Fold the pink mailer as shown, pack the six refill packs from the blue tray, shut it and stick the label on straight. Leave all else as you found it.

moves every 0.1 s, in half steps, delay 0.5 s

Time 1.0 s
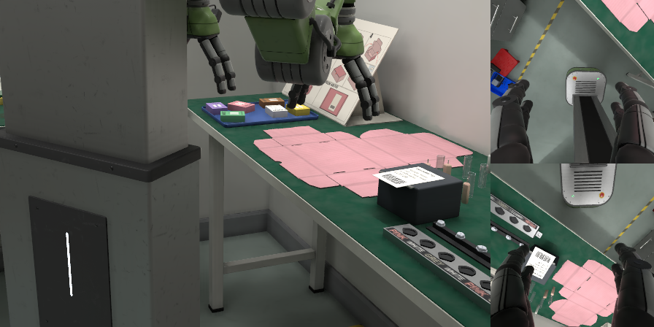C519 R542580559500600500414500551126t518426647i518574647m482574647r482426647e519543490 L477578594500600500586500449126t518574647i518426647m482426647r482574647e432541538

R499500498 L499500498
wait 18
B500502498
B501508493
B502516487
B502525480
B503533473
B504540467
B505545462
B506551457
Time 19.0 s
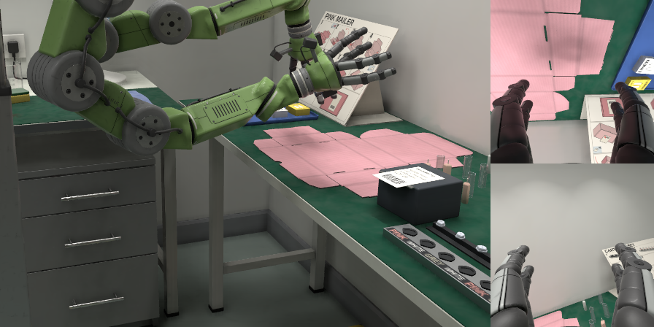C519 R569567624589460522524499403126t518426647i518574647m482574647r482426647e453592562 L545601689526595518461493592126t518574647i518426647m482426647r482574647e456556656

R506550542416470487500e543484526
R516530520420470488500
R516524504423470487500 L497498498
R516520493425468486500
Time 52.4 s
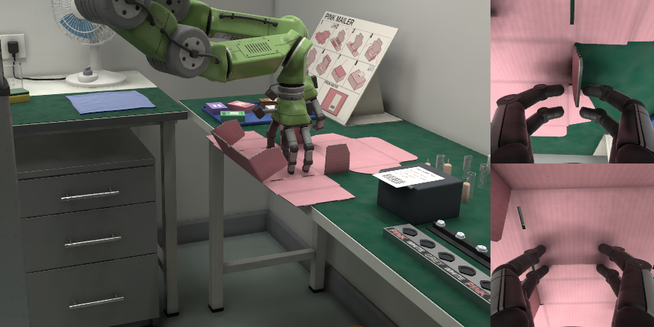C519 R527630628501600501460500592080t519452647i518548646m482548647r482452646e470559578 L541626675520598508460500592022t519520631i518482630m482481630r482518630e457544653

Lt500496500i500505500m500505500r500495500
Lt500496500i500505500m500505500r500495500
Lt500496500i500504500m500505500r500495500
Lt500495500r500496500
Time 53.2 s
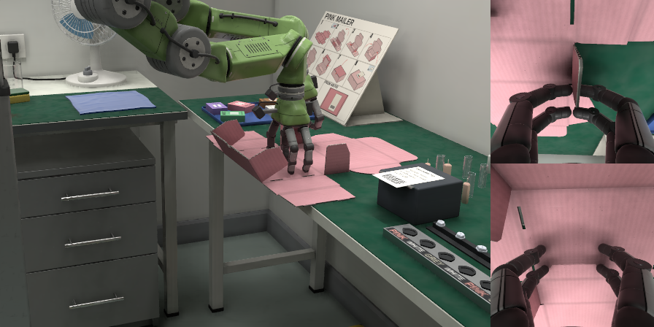C519 R527630628501600501460500592080t519452647i518548646m482548647r482452646e470559578 L541626675520598508460500592001t519511631i518494631m482493631r482508630e457544653

L494490499503500495500t500488492i500520486m500518487r500482488
L484482496507500488500m500518488
Rr500504502 L473476492509500484500
L466478488509500484500i500520485
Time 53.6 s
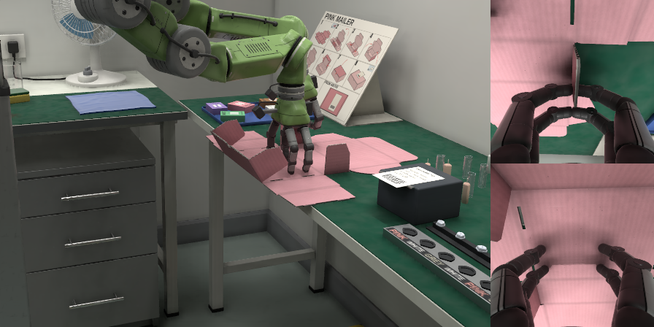C519 R527630628501600501460500592080t519452647i518548646m482548647r482452646e470559578 L541626675520598508460500592000t519509630i518495630m482495629r482506629e457544653

L460482485510500483500
L457488483510500483500
Rr500504501 L453494481509500480500
L453502481509500480500
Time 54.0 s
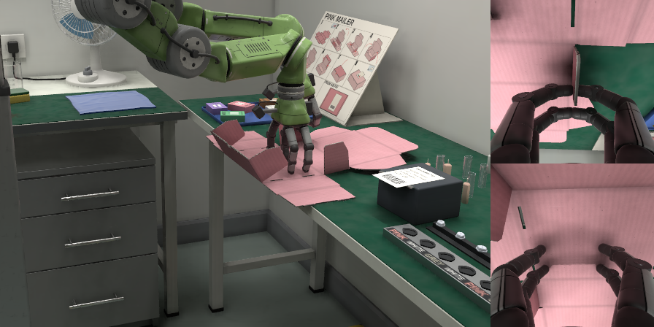C519 R527630628501600500460500592080t519452647i518548646m482548647r482453647e470559578 L539623674526596511460500592000t519509630i518495631m482495629r482505629e447549651

L453510481510500483500
L457518483509500484500
L462522486509500484500
L467524489507500488500
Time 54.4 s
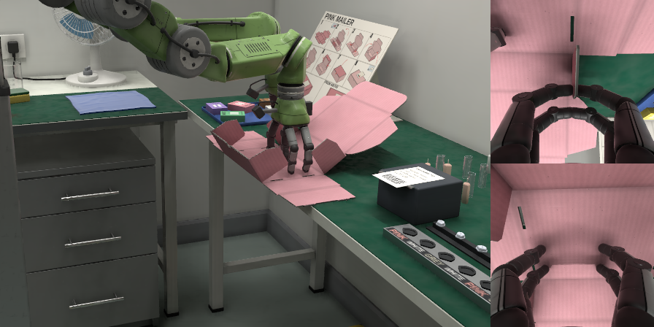C519 R527630628501600500460500592080t519452647i518548646m482548647r482453647e470559578 L531618671540590517460500592000t519508630i518495631m482495629r482505629e429556646

L476524494504500493500
L488522498
hold
hold
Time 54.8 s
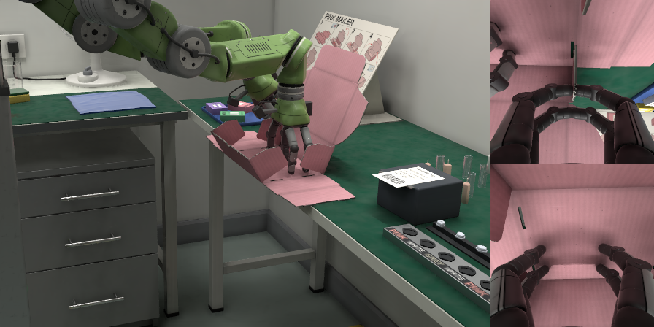C519 R527630628501600501460500592080t519452647i518548646m482548647r482453647e470559578 L523618667553582523460500592000t519508630i518495631m482495629r482505629e413561642

hold
R495502493t500505498i500495498m500494497r500507497
R494468490498500503500t500510492i500489491m500489490r500511490
R498436492t500511488i500488490m500487486r500512485e493498492 L498514503
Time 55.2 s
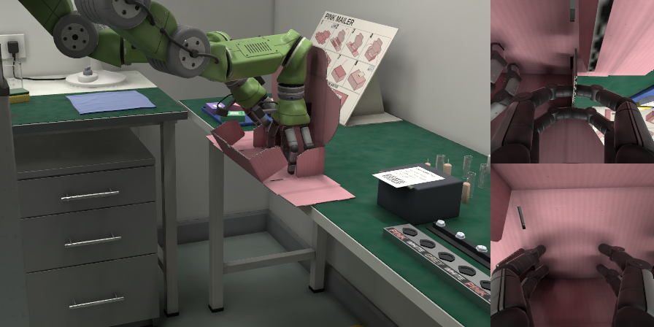C519 R527630628501600501460500592080t519452647i518548646m482547647r482453647e470559578 L519620666558578525460500592000t519509630i518495630m482495629r482505629e408562641

R499420486t500512486i500488486m500488487r500510487e494496490
R499432465t500510491i500489491m500489493r500510493
R503450445i500489494m500490497r500511497
R505470429i500490498m500494499r500506499
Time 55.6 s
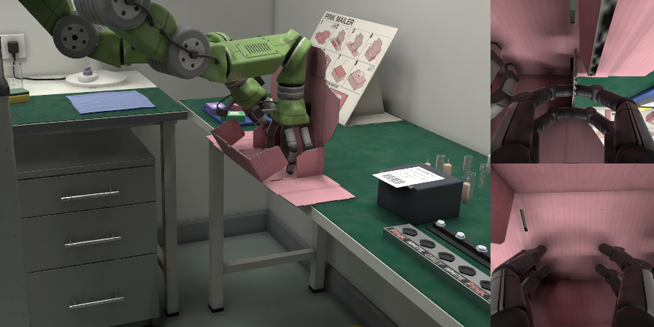C519 R527628627499600500460500592069t519458644i518543644m482541643r482460643e469559577 L519620666557578524460500592000t519509629i518495630m482495629r482505629e408562641

R505486425t500502500i500495500m500495500r500505500
R502520439t500505500i500495500m500496500r500504500
R501550462t500504500i500499500m500499500r500501500
R501570482t500504499i500497499m500498499r500502499
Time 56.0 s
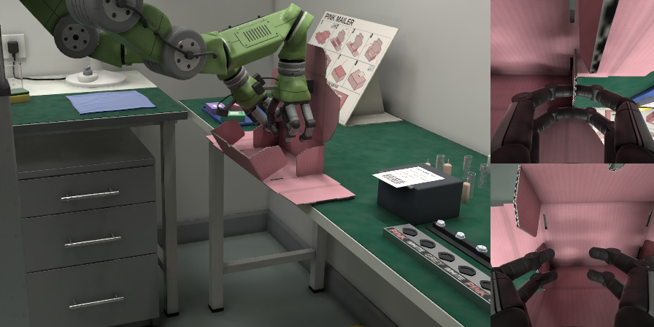C519 R527614621500600500460500592041t519472631i518528631m482527631r482473631e467559572 L519621666557579524460500592000t519509629i518495629m482495629r482505629e408562641

R501572494t500501500i500499500m500499500r500501500
R498548499i500498500m500498500r500502500
Rt500503499i500495498m500494498r500506498
R499500502501498498500t500501500i500499500m500499500r500501500
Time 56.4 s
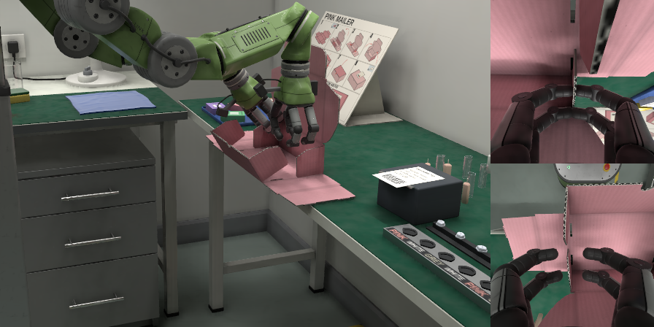C519 R527617608499600500460499592030t519476631i518521631m482521631r482478631e464562566 L519621666557579524460500592000t519509629i518495629m482495629r482505629e408562641

Rt500504499i500496499m500496499r500504499
Rt500502500i500499501m500499501r500501501
Rt500505501i500496501m500496501r500504501
Rt500504501i500496501m500496501r500504501
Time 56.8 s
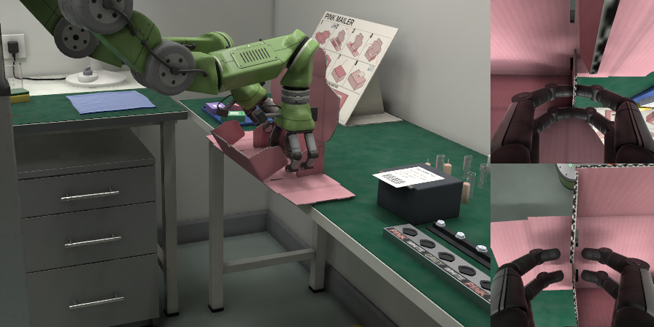C519 R528627607499600500460500592026t519477630i518519630m482519630r482481630e463564565 L519621666557579524460500592000t519509629i518495629m482495629r482505629e408562641

Rt500505500i500496500m500495500r500504500
Rt500504500i500495500m500495500r500505500
Rt500504500i500495500m500495500r500505500
Rt500504500i500495500m500495500r500505500
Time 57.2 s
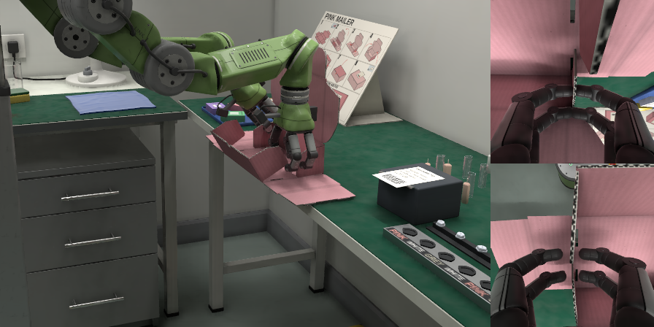C519 R528627607499600500459500591019t519481630i518516630m482516630r482484630e463565565 L519621666557579524460500592000t519509629i518495629m482495629r482505629e408562641

Rt500504500i500495500m500495500r500505500
Rt500504500i500495500m500495500r500505500
Rt500504500i500496500m500500499r500500499
Rt500501499i500498499m500497498r500503498 Lt500489493
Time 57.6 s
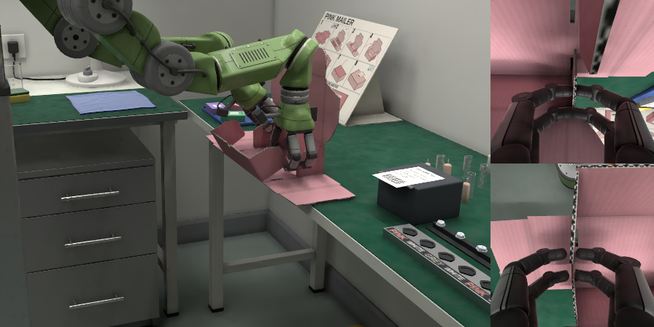C519 R528627607499600500459500591008t519487631i518511631m482511631r482489631e463565565 L519621666557579524460500592000t519509629i518495629m482495629r482505629e408562641

Rt500503497i500495496m500493495r500507495
Rt500505496i500491494m500489494r500511494
R499502502t500506496i500490494m500489494r500511494
R501510503
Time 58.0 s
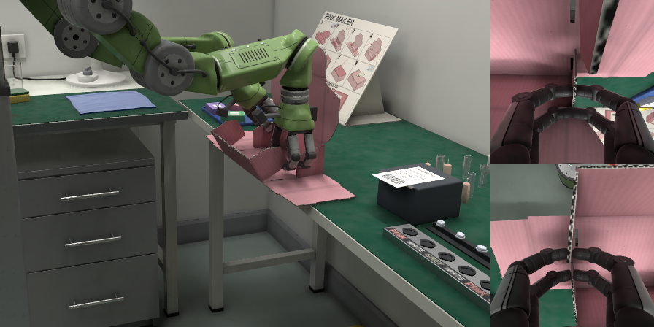C519 R528627607499600500459500591000t519491631i518507631m482508632r482492632e463565565 L519621666557579524460500592000t519509629i518495629m482495629r482505629e408562641

R505518503i500491494
R507524504
R507532504
R505536503
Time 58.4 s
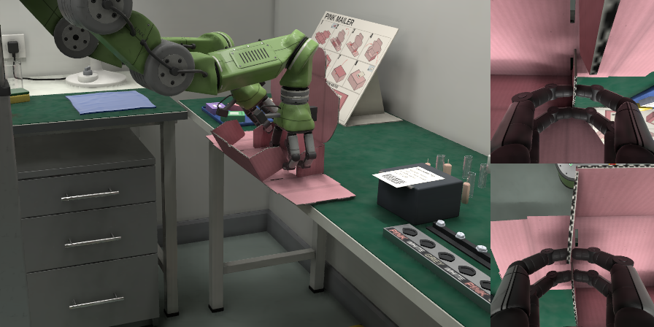C519 R527628607499600500459500591000t519491630i518506630m482507630r482492630e463565565 L519621666557579524460500592000t519509629i518495629m482495629r482505629e408562641

R503538502
R500538500
R497538498
R495530497
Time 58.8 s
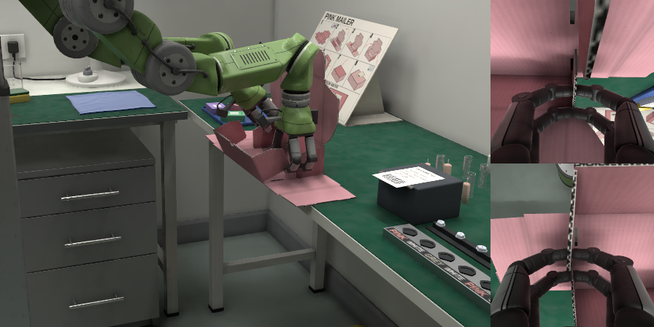C519 R529630608500600501459500591000t519491629i518505629m482507630r482492630e465565566 L519621666557578525460500592000t519509630i518495629m482495629r482505629e408562641

hold
hold
L502502501500500500500
hold
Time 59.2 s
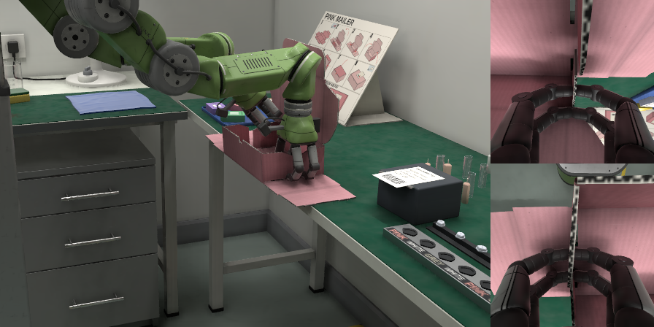C519 R530635609500600501459500591000t519492629i518505629m482507629r482492629e466565567 L519621666557578525460500592000t519509630i518495629m482495629r482505629e408562641

hold
hold
L502502501
hold
Lr500483488
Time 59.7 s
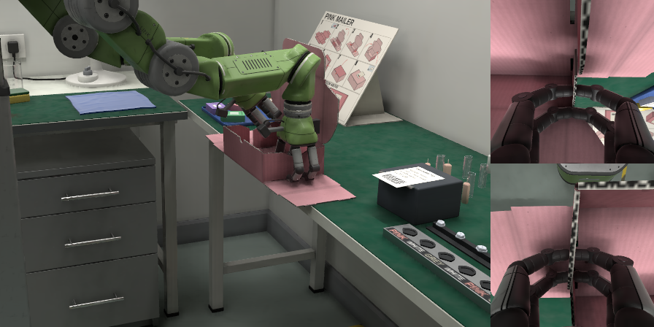C519 R530635609501600501459500591000t519491629i518505628m482507629r482492629e466565567 L519621666557578525461500592000t519509630i518495630m482495629r482505629e408562641

Lm500517488r500484488
Lt500492495i500515491m500512492r500488492
Lt500497499i500505498m500502498r500498498
Lt500501500i500499500m500497500r500503500
Lt500502500m500496500r500504500
Lt500502500i500498500m500496500r500504500
Lt500503500i500498500m500497500r500503500
Lt500505500i500492500m500493501r500506501
Lt500503500i500492500
Li500494500r500504501
hold
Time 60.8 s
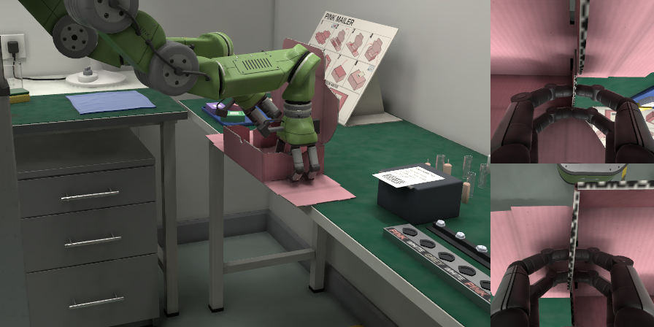C519 R530635609501600501459500591000t519491629i518505628m482507629r482492629e466565567 L519621666557578525460500592001t519511630i518493630m482492629r482508629e408562641

L498492499499500502500t499502500i500497500m500497500r500504500
L486466501497500505500t499508500i500492500m500492500r500509500
L472442509493500508500t500513500i500487500m500487500r500514500
R495522497 L457442531481502517500t500516503i500483503m500484503r500516503
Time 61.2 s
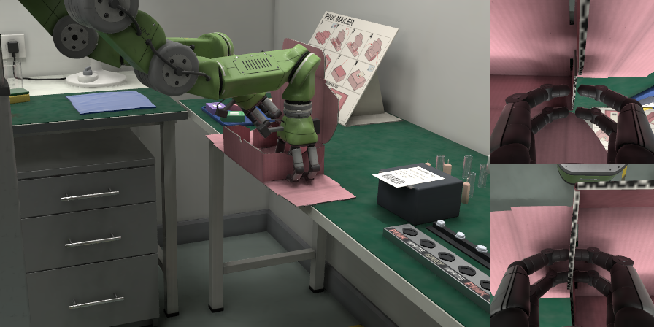C519 R530635609501600501459500591000t519491629i518505628m482507629r482492629e465565567 L519621666557578525460500592012t519515630i518487630m482486630r482514630e408562641

L448454551471504527500t500515508i500482511m500484510r500517511
L444464563465506533500t500518516i500481516m500482516r500518516
R495520497 L442474566465506533500t500515513i500486512m500486512r500514512
L438492566468506528500i500492506m500491506r500508506
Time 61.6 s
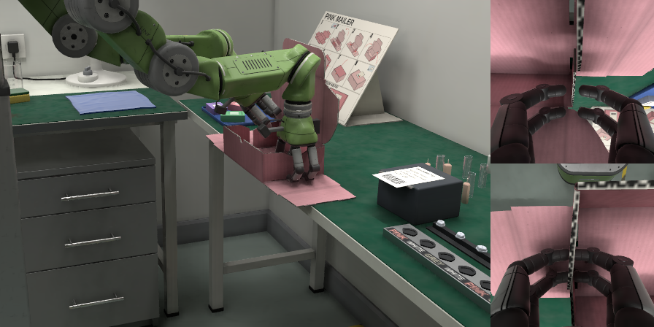C519 R530635609501600501459500591000t519491629i518505628m482507629r482492629e465565567 L517616666556580523460501592023t518520630i518481630m482480630r482520630e405560641

L434512566473506524500
L431528562478504520500
R495518497 L433536559480504516500
L431540558481504514500
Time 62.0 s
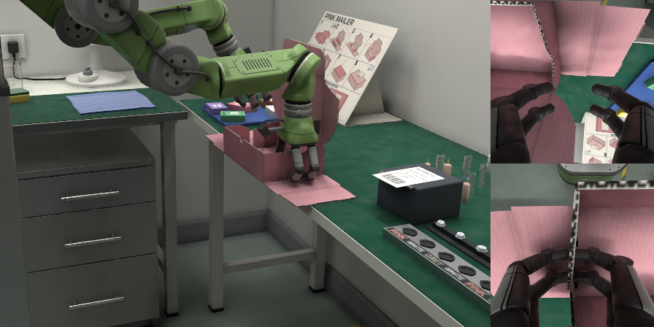C519 R530635609501600501459500591000t519491629i518505628m482507629r482492629e466565567 L505607676540592504462512592068t518541643i518458644m482458643r482542643e410554645

L432542556482504513500
R495516497 L432542556483502514500
L440536551484502512500
L465520531491502509500
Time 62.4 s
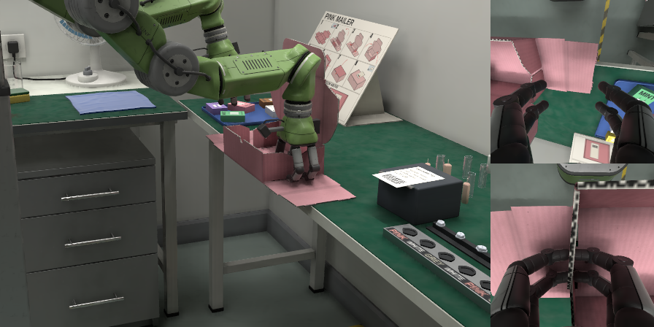C519 R530635609501600501459500591000t519491629i518505628m482507629r482492629e465565567 L490610689525596485463524590079t518547647i518453647m482453646r482547647e414551652

L488506509
hold
hold
hold
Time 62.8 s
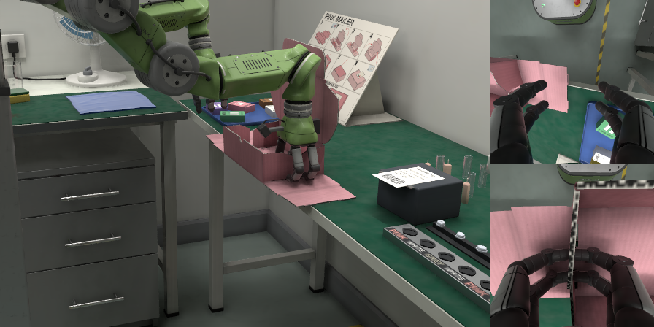C519 R530635609501600500459500591000t519491629i518505629m482507629r482492629e465565567 L476619701516594471462533587079t518547647i518453647m482453646r482547647e417551662

hold
L501498498
L499498497
hold
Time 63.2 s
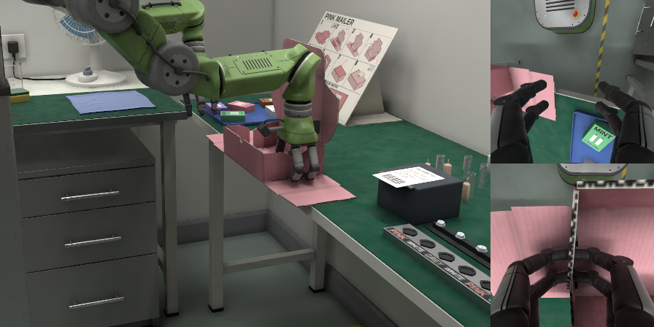C519 R530635609501600500459500591000t519491629i518505629m482507629r482492629e465565567 L473620704514594469462534586079t518547647i518453647m482453646r482547647e418551663

hold
L501506498
Rt500509495i500486492m500484491r500516491 L502544497
Rt500513491i500481486m500478485r500522485 L503584495
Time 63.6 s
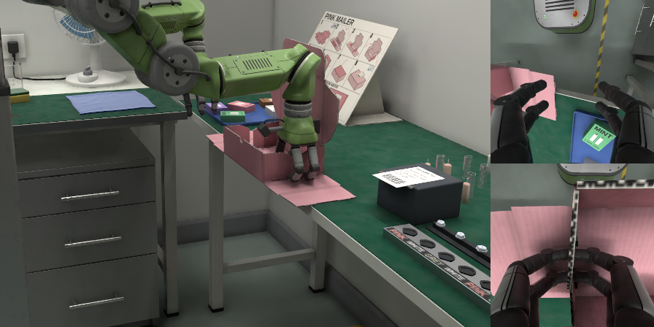C519 R530635609501600500459500591000t519491629i518505629m482507629r482492629e465565567 L473620704514594469462534586079t518547647i518453647m482453646r482547647e417551663

Ri500480486 L503606495
L503600495
L506562485
L508520477
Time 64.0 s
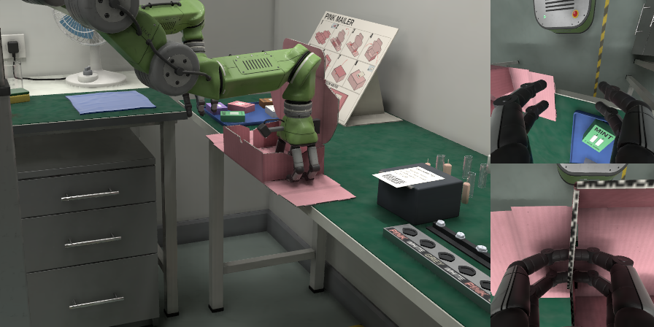C519 R530635609501600500459500591000t519491629i518505629m482507629r482492629e465565567 L473624703514594469462534586079t518547647i518453647m482453646r482547647e418552663

L508484477m500497500
L507466479m500492500
L510450478i500497500m500488500
L514440471i500495499m500484499
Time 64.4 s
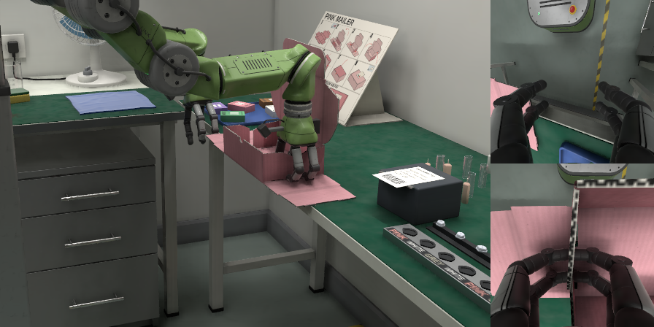C519 R530635609501600500459500591000t519492628i518504628m482507629r482492629e465565567 L473642702513594468462535586079t518547647i518453647m482455647r482547647e420558665

L517432461i500494499m500482499
L522428453t500499500i500497499m500483499r500499500
L525428447i500501500m500489499
R494516494 L530430439t500497500i500503500m500499500r500497500
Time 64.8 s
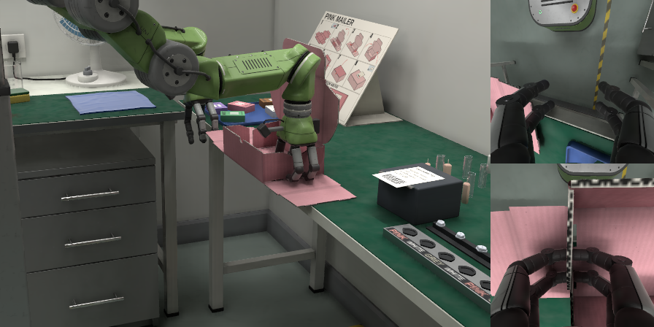C519 R530635609501600500459500591000t519492628i518504628m482507629r482492629e465565567 L474636700514594469462535586075t518547647i518456647m482463647r482547647e418556662

L541440434496502500500t500497499i500505500m500504500
L556454433492502498500t500496497i500506497m500508500r500495496
L568472435490500497500t500497497i500505496m500505500
L575486434489500496500t500495494i500505493m500505498r500495493
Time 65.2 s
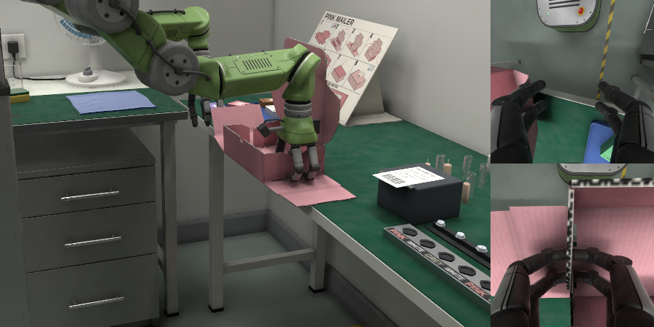C519 R530635609501600501459500591000t519492628i518504628m482507629r482492629e465565567 L478621691514594469462534586079t518547647i518452646m482448646r482547647e416552656

L577500435490500494500t500496495i500503495m500505495
L571510439491500495500t500496494i500503495m500505493r500497495
L557520443493500496500m500503493
L545528447495500497500t500497501i500506499m500502501r500494499
